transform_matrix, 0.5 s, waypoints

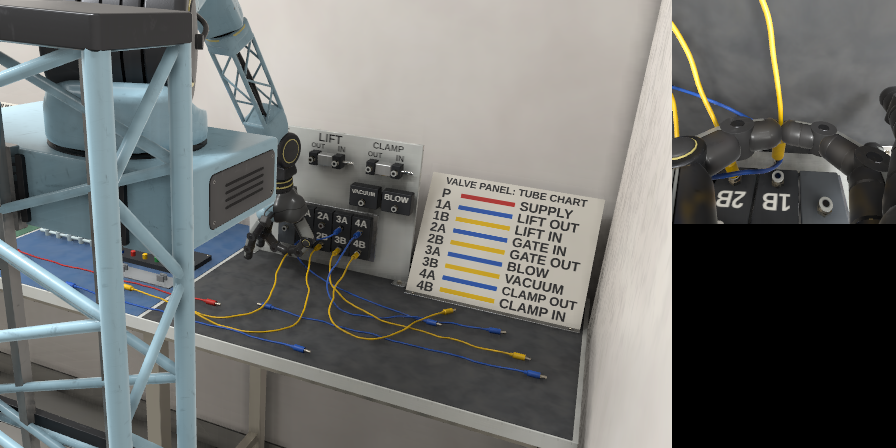R 831 168 914, 19 -4 -98, 4 100 -4, 0, tips 0 -14 159, 30 94 177, 0 6 162, -30 93 177. Camera -487 -442 1528, 88 33 -34, 37 -93 6
matrix: -0.981 0.040 0.192 0.831 0.032 0.999 -0.043 0.168 -0.193 -0.036 -0.980 0.914; gripper: 0.000; thumb: 0.000 -0.014 0.159; index: 0.030 0.094 0.177; middle: 0.000 0.006 0.162; ring: -0.030 0.093 0.177

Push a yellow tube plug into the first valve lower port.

matrix: -0.988 -0.020 0.152 0.838 -0.026 0.999 -0.036 0.165 -0.151 -0.040 -0.988 0.917; thumb: 0.000 -0.005 0.153; index: 0.030 0.095 0.176; middle: 0.000 -0.008 0.152; ring: -0.030 0.094 0.176
